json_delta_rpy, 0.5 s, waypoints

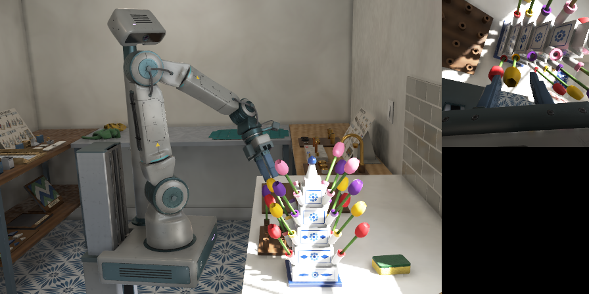R 373 84 1189, 41 -33 -85, 45 -73 51, 44. Base. Camera 477 -1297 1608, -18 96 -23, 98 17 -4

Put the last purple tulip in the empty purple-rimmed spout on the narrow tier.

{"arm": {"position": {"x": -20.3, "y": 85.6, "z": 4.6}, "rotation": {"roll": 8.1, "pitch": 9.6, "yaw": 0.7}}}
